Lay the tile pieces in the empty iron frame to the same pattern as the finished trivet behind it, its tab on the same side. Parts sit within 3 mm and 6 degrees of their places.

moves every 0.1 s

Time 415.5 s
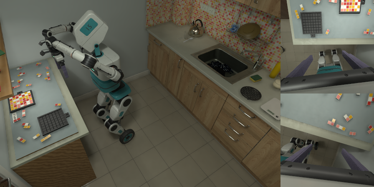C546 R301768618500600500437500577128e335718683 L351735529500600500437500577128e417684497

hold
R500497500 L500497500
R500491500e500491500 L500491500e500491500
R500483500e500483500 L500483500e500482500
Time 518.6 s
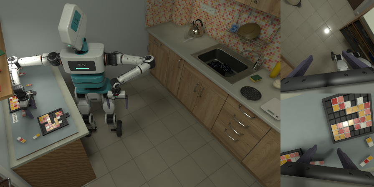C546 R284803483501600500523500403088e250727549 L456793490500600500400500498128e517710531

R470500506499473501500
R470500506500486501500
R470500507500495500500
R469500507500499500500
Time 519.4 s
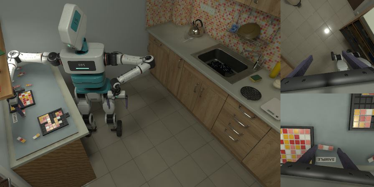C546 R260804488500600500540500409088e250721561 L456793490500600500400500498128e517710531

R493508502
R498507500
R500504500
R500502500
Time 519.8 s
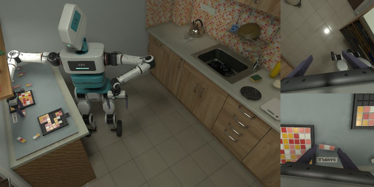C546 R259807489500600500541500409088e250721561 L456793490500600500400500498128e517710531

hold
hold
hold
R500505500
R499510500
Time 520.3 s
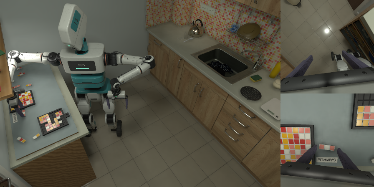C546 R259807489500600500540500409088e250721561 L456793490500600500400500498128e517710531

R499512500
R499510501
R499506500
R500502500
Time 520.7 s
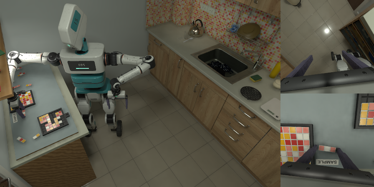C546 R258812489500600500540500409088e250722560 L456793490500600500400500498128e517710531

hold
R500500500500500500476
hold
hold
hold
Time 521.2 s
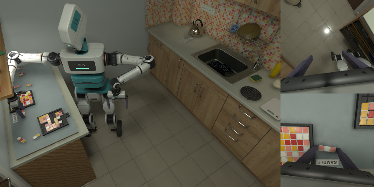C546 R258812489500600500540500409088e250722560 L456793490500600500400500498128e517710531

hold
hold
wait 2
R500492500
R502484500
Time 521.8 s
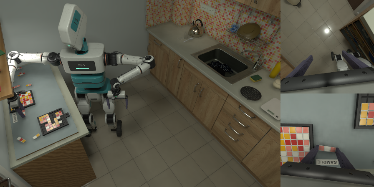C546 R258812489500600500540500409073e250722560 L456793490500600500400500498128e517710531

R509478499500499500500e499501504
R519478498
R536484494500498500500
R552491490500497500500
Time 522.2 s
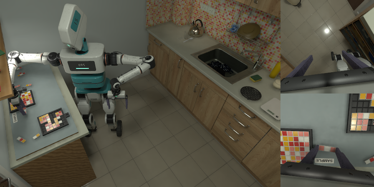C546 R267802487500600499542499409073e250723560 L456793490500600500400500498128e517710531

R559497485501496500500
R561499479501496499500
R557500472500496499500e510519449
R552500465500496500500e516516444
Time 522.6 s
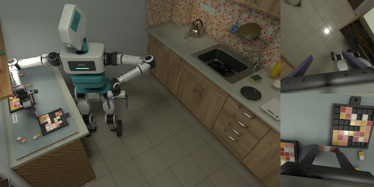C546 R293801478500600500547500412073e252730541 L456793490500600500400500498128e517710531

R547500456500496500500e522515442
R542500451499496500500
R535502452499497500500
R528503457499497500500
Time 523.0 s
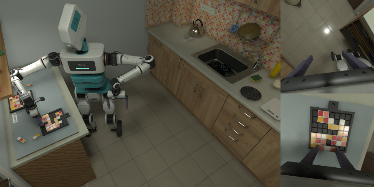C546 R311801458500600501552501415073e264736516 L456793490500600500400500498128e517710531

R518506470
R509508483
R502507493
R500504498
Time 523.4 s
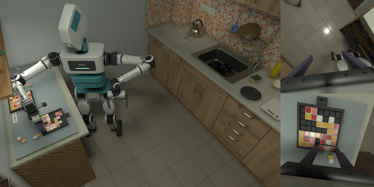C546 R316804449499600500553500415073e270739509 L456793490500600500400500498128e517710531

R500502500
hold
hold
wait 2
R499503500
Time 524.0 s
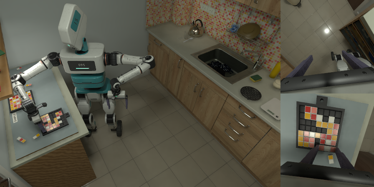C546 R316805449500600500553500416073e270739509 L456793490500600500400500498128e517710531

R499506499
R499508499
R500508500
R500508501
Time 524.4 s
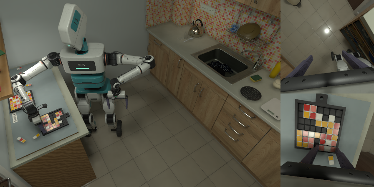C546 R316808449500600500554500416073e270740509 L456793490500600500400500498128e517710531

R500506500500499500510
R500503499500499500509
hold
hold
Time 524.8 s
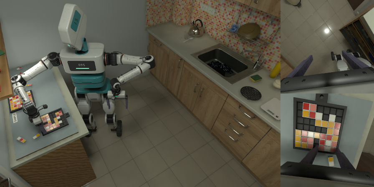C546 R316809449500600500554500416073e271741509 L456793490500600500400500498128e517710531

hold
hold
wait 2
R500496501
R499491500500501500500
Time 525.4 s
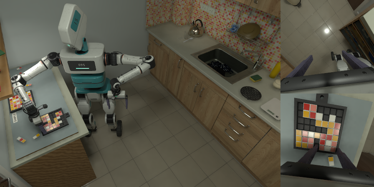C546 R316808449500600500554500416082e271741509 L456793490500600500400500498128e517710531

R495487495500506500500
R489486489500512500460
R479490480500522500460
R469495471500532500460e505494493
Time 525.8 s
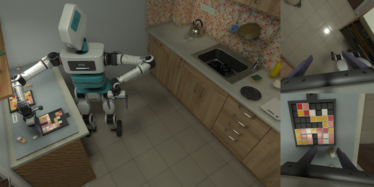C546 R309803443500600500531500405076e271739508 L456793490500600500400500498128e517710531

R462498464500540500500
R460499462500543500473
R463501465499539500500
R469504471499532501500
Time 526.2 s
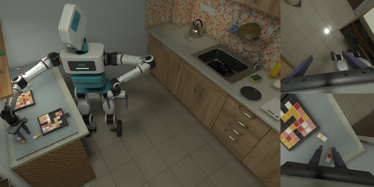C546 R292803428501600501472501404042e277737502 L456793490500600500400500498128e517710531

R480507481499521501500
R489508489499511501500
R495507496
R499504499
